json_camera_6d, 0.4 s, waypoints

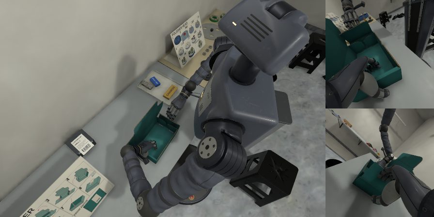R 73 49 1126, -40 78 49, -39 34 -86, 57, tips 15 11 124, 21 82 125, 4 83 125, -13 84 122, -28 86 109. L -73 278 1069, 17 63 75, -57 69 -45, 77, tips 15 -3 124, 21 -89 125, 3 -102 124, -12 -91 120, -28 -90 109. Base. Camera 1077, 6 -52 -85
{"right": {"position": [0.073, 0.049, 1.126], "rotation": [0.831, 0.530, -0.168, -0.389, 0.339, -0.857], "gripper": 0.057, "thumb": [0.015, 0.011, 0.124], "index": [0.021, 0.082, 0.125], "middle": [0.004, 0.083, 0.125], "ring": [-0.013, 0.084, 0.122], "little": [-0.028, 0.086, 0.109]}, "left": {"position": [-0.073, 0.278, 1.069], "rotation": [0.803, 0.356, -0.477, -0.571, 0.686, -0.451], "gripper": 0.077, "thumb": [0.015, -0.003, 0.124], "index": [0.021, -0.089, 0.125], "middle": [0.003, -0.102, 0.124], "ring": [-0.012, -0.091, 0.120], "little": [-0.028, -0.090, 0.109]}, "base": [0.000, 0.000, 0.000]}

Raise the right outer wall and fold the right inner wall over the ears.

{"right": {"position": [0.071, 0.051, 1.126], "rotation": [0.831, 0.529, -0.169, -0.390, 0.340, -0.856], "gripper": 0.058, "thumb": [0.015, 0.011, 0.124], "index": [0.020, 0.085, 0.125], "middle": [0.004, 0.083, 0.125], "ring": [-0.013, 0.084, 0.122], "little": [-0.027, 0.086, 0.109]}, "left": {"position": [-0.070, 0.293, 1.074], "rotation": [0.799, 0.329, -0.503, -0.578, 0.650, -0.493], "gripper": 0.074, "thumb": [0.015, -0.004, 0.124], "index": [0.021, -0.089, 0.125], "middle": [0.004, -0.097, 0.125], "ring": [-0.013, -0.088, 0.121], "little": [-0.028, -0.090, 0.109]}, "base": [0.000, 0.000, 0.000]}
